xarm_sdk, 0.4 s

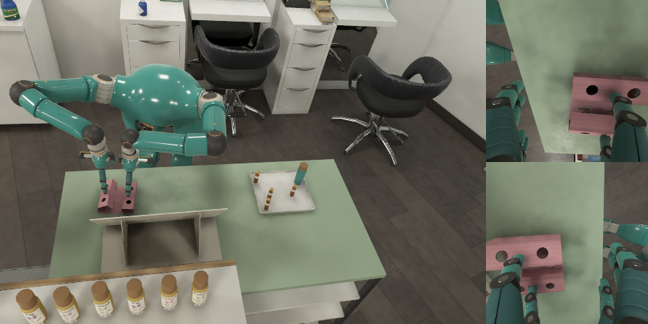R 422 -120 67, -8 6 -99, -98 -16 7, 126, tips 0 -74 146, 12 74 147, -12 74 147. L 408 -35 53, -5 -9 -99, 99 16 -6, 126, tips 0 75 146, 12 -74 147, -12 -74 147. Base. Camera 1370 344 1265, -69 4 -73, -9 99 13
right.set_servo_cartesian([421.5, -120.2, 66.8, 175.9, 4.3, -81.1])
right.set_gripper_position(850)
right.move_thumb(0.0, -74.5, 146.1)
right.move_index(11.5, 73.6, 146.9)
right.move_middle(-11.5, 74.3, 146.8)
left.set_servo_cartesian([408.1, -34.9, 52.6, -176.5, 4.6, 99.3])
left.set_gripper_position(850)
left.move_thumb(0.0, 74.8, 145.5)
left.move_index(11.5, -73.9, 146.8)
left.move_middle(-11.5, -73.9, 147.0)
base.move(0.0, 0.0, 0.0)

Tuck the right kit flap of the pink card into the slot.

right.set_servo_cartesian([421.3, -117.8, 59.2, 175.8, 4.4, -81.1])
right.move_thumb(0.0, -74.5, 145.1)
right.move_index(11.5, 72.9, 146.9)
right.move_middle(-11.5, 74.2, 146.8)
left.set_servo_cartesian([408.2, -34.7, 51.7, -176.5, 4.6, 99.3])
left.move_thumb(0.0, 75.1, 145.9)
left.move_index(11.5, -73.7, 146.9)
left.move_middle(-11.5, -74.0, 147.1)
base.move(-0.1, 0.0, 0.0)
